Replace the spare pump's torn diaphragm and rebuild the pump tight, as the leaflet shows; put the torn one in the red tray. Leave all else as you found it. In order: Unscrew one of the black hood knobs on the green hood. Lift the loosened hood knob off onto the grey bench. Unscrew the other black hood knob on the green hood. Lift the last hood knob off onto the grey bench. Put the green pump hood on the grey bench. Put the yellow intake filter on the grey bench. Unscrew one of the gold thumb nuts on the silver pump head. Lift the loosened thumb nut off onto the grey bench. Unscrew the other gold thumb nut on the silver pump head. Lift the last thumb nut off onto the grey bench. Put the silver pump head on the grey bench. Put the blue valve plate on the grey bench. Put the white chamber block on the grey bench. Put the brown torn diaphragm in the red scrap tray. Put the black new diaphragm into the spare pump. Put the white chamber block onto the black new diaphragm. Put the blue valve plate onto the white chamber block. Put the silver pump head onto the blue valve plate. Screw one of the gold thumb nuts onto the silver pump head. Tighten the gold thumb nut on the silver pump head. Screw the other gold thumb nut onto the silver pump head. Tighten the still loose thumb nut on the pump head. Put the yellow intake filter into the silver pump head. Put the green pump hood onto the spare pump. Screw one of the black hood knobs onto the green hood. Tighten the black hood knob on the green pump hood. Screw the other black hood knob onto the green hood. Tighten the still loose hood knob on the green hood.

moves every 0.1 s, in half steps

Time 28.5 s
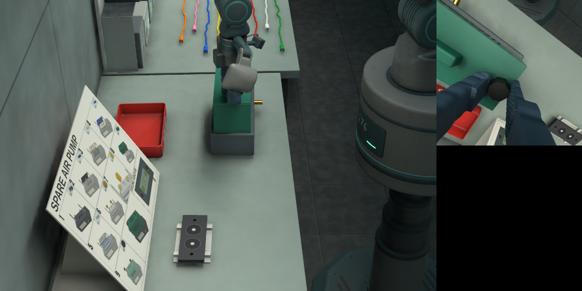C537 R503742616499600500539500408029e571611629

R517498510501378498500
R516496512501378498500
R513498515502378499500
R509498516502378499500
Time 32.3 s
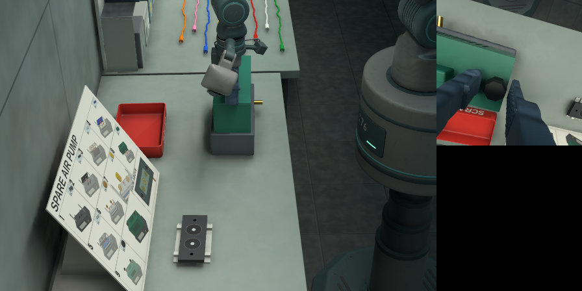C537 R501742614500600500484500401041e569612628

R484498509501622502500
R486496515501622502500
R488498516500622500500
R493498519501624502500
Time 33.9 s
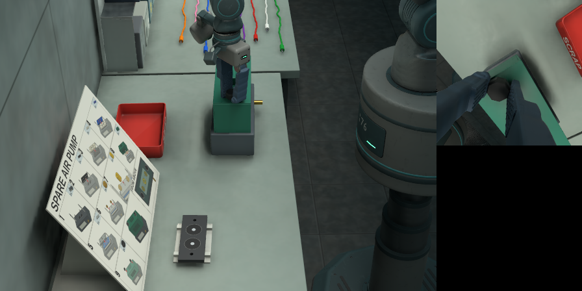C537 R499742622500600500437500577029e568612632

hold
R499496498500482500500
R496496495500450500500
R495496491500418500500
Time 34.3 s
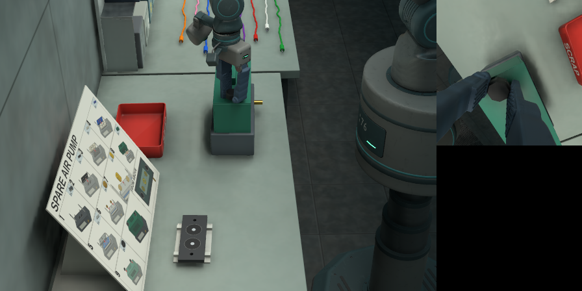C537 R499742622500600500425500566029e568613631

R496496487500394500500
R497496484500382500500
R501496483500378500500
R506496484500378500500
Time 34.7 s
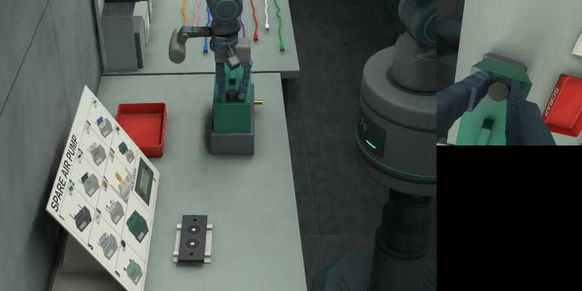C537 R498742619500600501400500491029e568613630

R508496485498378501500
R513496486498376501500
R515496487500376500500
R518496491499378498500
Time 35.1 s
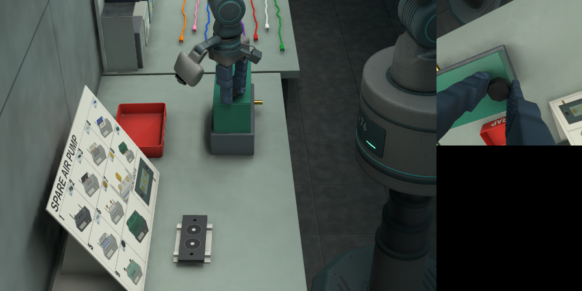C537 R499742616499600501444500417029e569612629

R519496494499378498500
R520496498499378498500
R521496502499378498500
R521496506499378498500
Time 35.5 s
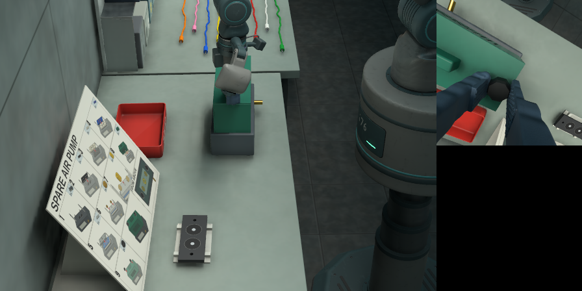C537 R502742615499600500529500404029e571611629

R517496510499378498500
R516496512501378498500
R513496515502378499500
R509496516502378499500
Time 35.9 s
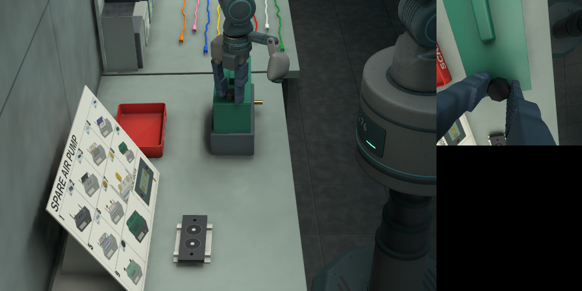C537 R505742617499600500592501462029e572610630

R505496517502378499500
R501496518502376499500
R499496517502376499500
R494496516502378499500
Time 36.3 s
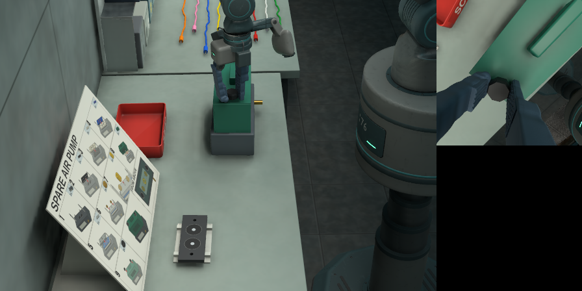C537 R505742621500600499588501548029e572610631

R491496513502378499500
R490496509502386501500
R490496507502400501500
R493496504501430502500
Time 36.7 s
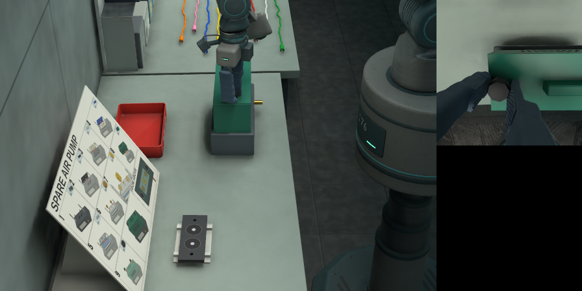C537 R503742623500600500526500597029e571611632

R496496501501466502500
hold
hold
R502496499501502502512
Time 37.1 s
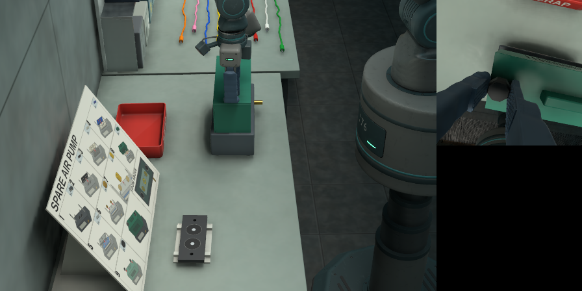C537 R502742623500600500511500599029e570611632

hold
hold
R502498499
R502498499500504500500
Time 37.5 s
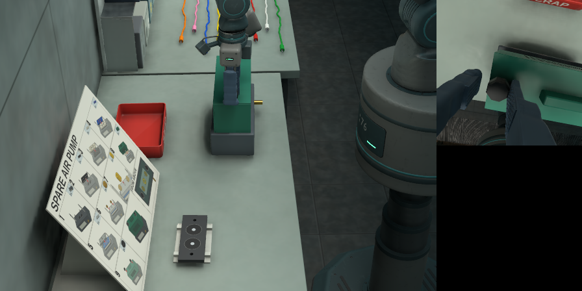C537 R502742623499600500511500599041e571611632

R507498502500522500500
R512498505500546500500
R517496501500578500500
R519496494500604500500
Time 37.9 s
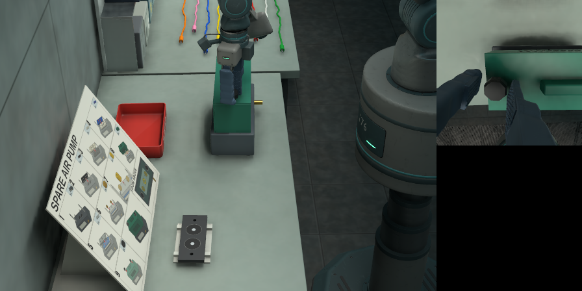C537 R504742623499600500542500591041e572610632

R518498489500618500500
R514498483500620500500
R511498482499618498500
R507496481499618498500
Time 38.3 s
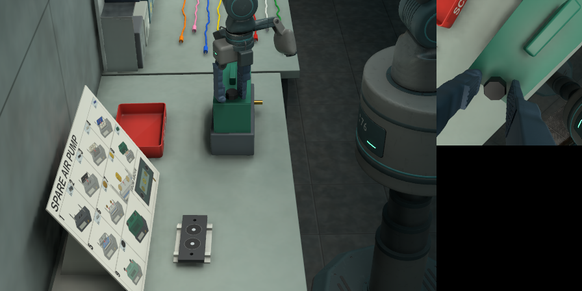C537 R506742620500600500596500529041e573610631

R503498480500620500500
R498498480500620500500
R494498481498620501500
R491496484498618501500
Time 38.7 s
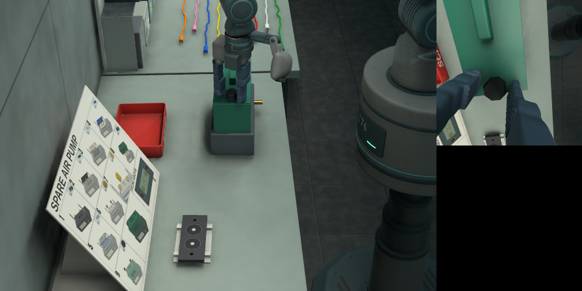C537 R506742616500600500584500446041e572610629

R488496487500618500500
R485496490500618500500
R484498494501620502500
R483498499501620502500
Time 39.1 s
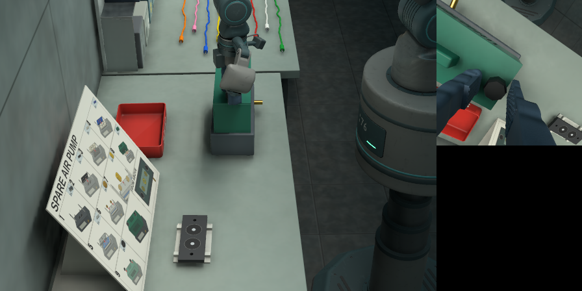C537 R502742614500600500514500401041e570611628

R482498503501620502500
R483498507500618500500
R484496511498618501500
R487496514501618502500
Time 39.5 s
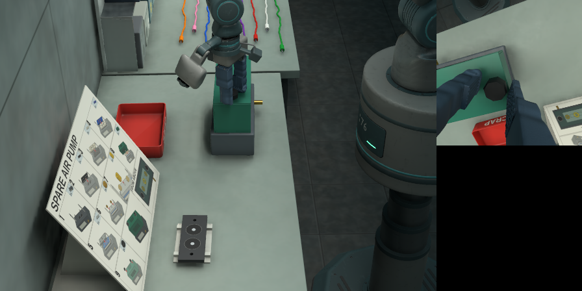C537 R498742615501600500434500425041e568613629

R490496517501620502500
R495496518501616502500
R498498515501594502500
R503498512502566499500
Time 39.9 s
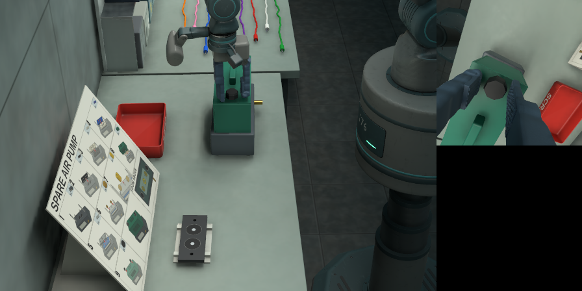C537 R497741619500600500400500494041e567613630

R507498504500534500500
R511496501500512500460
hold
hold
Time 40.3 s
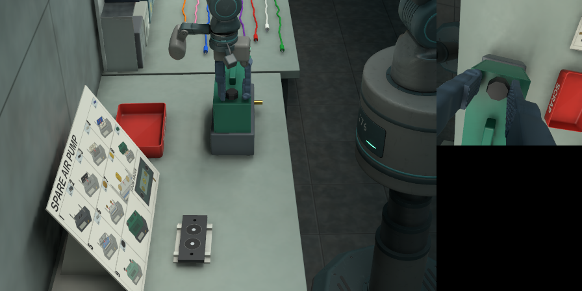C537 R498741620500600500401500511040e568613630

hold
hold
hold
R504498499500494500500
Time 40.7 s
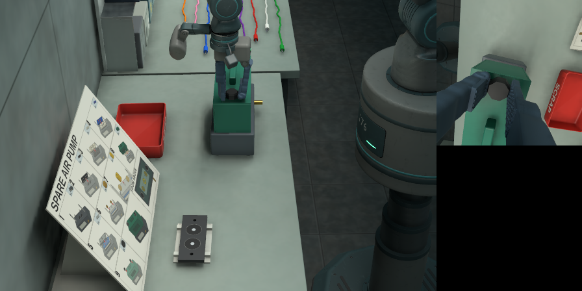C537 R498741620499600500401499510029e568613630

R503498497500472500500
R504498493500446500500
R505498490500414500500
R509498487500390500500
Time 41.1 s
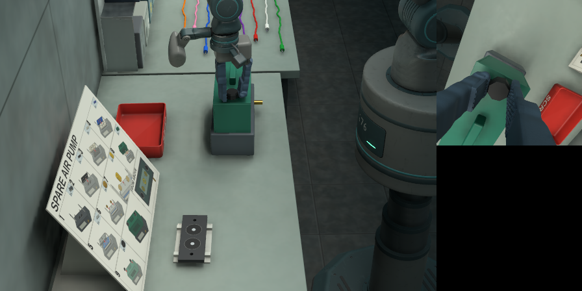C537 R498741618499600500403499474029e568613630

R511498486500380500500
R516498489500378500500
R516498491500376500500
R519498494502376499500
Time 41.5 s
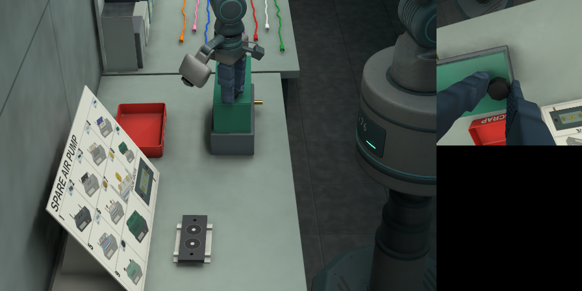C537 R500741616499600500459500409029e570612629

R518498499502378499500
R520498503501378498500
R518498505501378498500
R517498510502376499500
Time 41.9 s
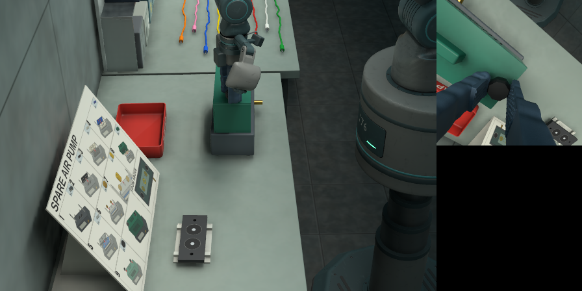C537 R503741616499600500544500410029e572611629

R516498512502376499500
R512498513502378499500
R509498516502378499500
R505498517502378499500
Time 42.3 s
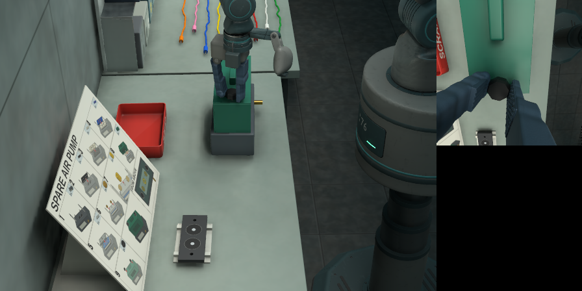C537 R505741618500600499597500478029e573610630

R503498516502376499500
R498498515502380501500
R498498513502400501500
R496496509502426501500
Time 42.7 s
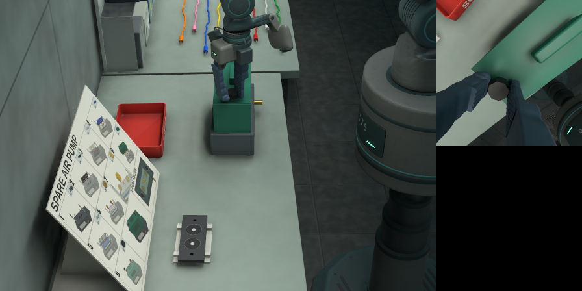C537 R505741621500600500582500557029e573610631

R499494504500460500500
R501492502500486500500
R502492499500498500500
hold
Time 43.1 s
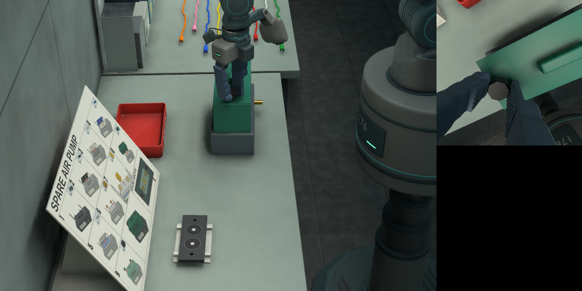C537 R504740622500600500571500571029e573610632

hold
hold
R502478499
R501460498500502500500
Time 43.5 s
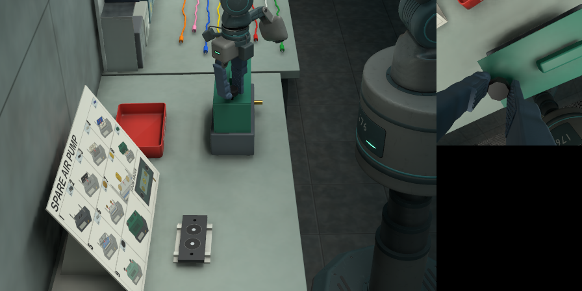C537 R504738622500600500571500571029e573609632

R501460489500516500500
R500476477500534500500
R495490454500564500500
R491500434500592500500
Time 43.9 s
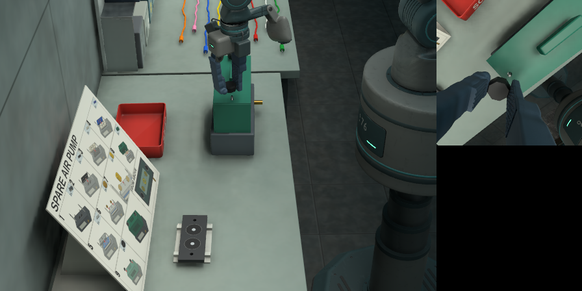C537 R503734615500600501590500543029e576608630

R492524421500610500500
R491552417498616501500
R491582417499618502500
R489602418499620502500
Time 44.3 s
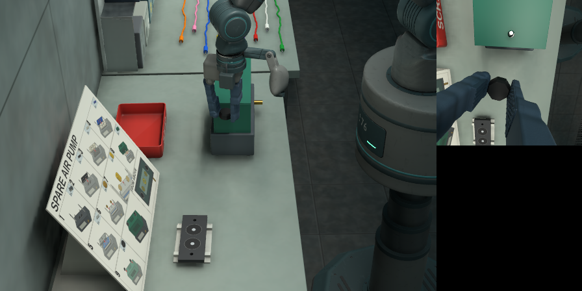C537 R501746598500600501593500462029e568614621

R491612417499620502500
R489614418497618503500
R491608426497608503500
R492598438499592502500
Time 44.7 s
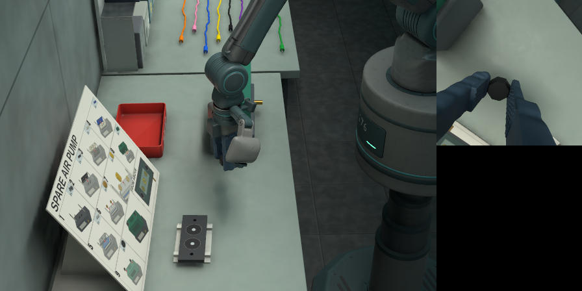C537 R498770581500600501537501407029e554629608

R497580459499562502500
R498564480499532502500
R501542496
R501524502498502501500
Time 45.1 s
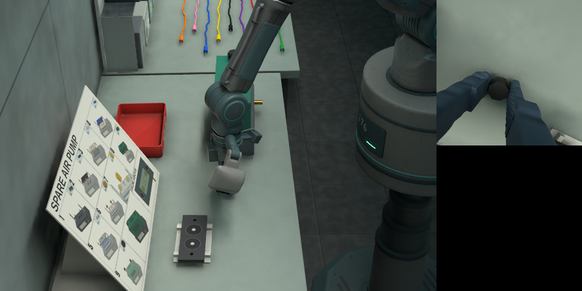C537 R498782577500600501516501401029e548639602

R501510502
R501504502498500501511
R502502501
hold
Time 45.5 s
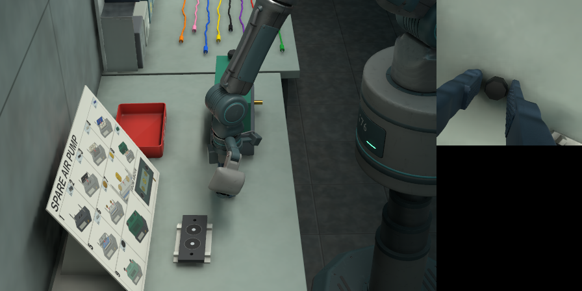C537 R498783577500600500516500401040e547640602

hold
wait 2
R501474498
R501446496
R501412498
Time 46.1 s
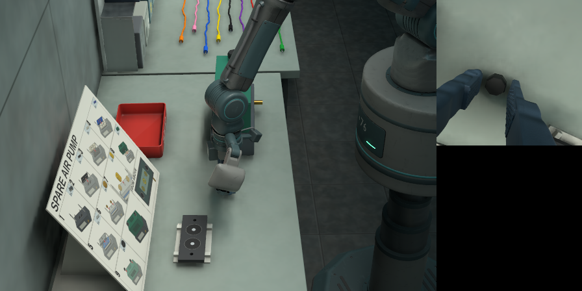C537 R498779576500600500516500401040e549637603

R502394501500502500500
R502382508500506500500
R504382520502516499500
R503382553501544498500
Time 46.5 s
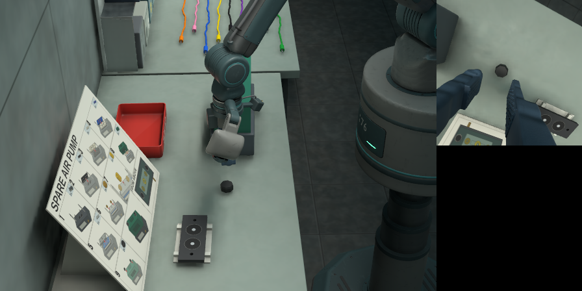C537 R498756578499600500511500401040e560624608

R504386586499574498500
R507400617500600500500
R509420631500614500500
R509452637502620499500
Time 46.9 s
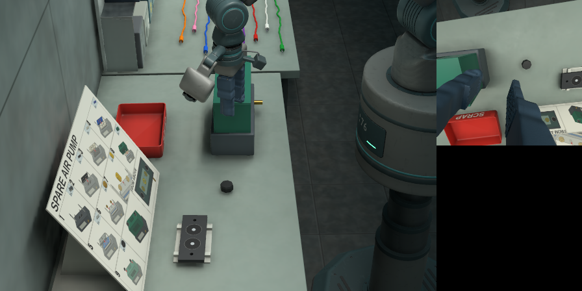C537 R499735599499600499448499414040e571612623

R509480637502620499500
R509498637502620499500
R509500637502620499500
R509500637502620499500
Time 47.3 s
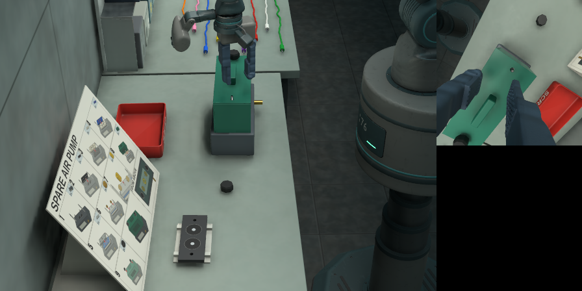C537 R500733627500600499401500484040e575608635

R509500637502620499500
R509500637502622499500
R508500635504620499500
R508500627504610499500
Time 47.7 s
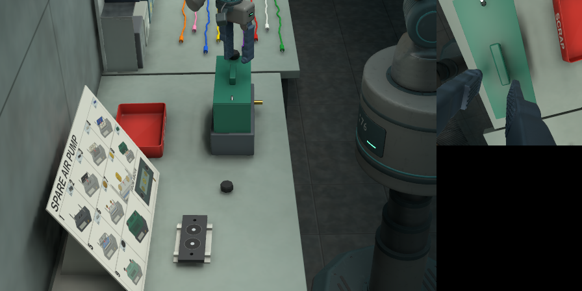C537 R502733656500600499424501565040e576608646

R507500610504596499500
R505500576502566499500
R503500539502536499500
R502500514502514501500
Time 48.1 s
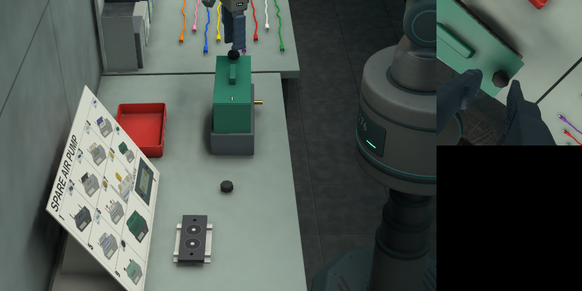C537 R502733672500600499465501594040e575609652

hold
hold
hold
R499518498502500499500
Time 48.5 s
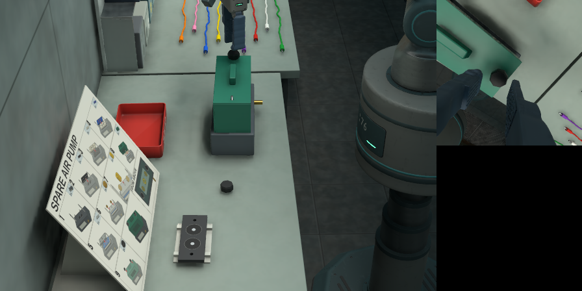C537 R502733673500600500466500594040e575609652

R499538498
R501544498
R503534497
R505520494
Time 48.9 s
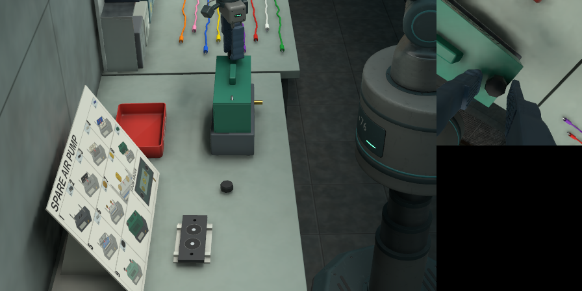C537 R502741673500600501466500594040e570612653

R506510492
R504502493
hold
hold
R503500497500500500460
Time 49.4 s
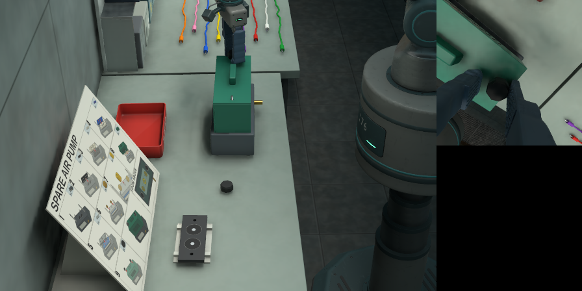C537 R502743672500600501467499594040e570613653

hold
hold
hold
hold
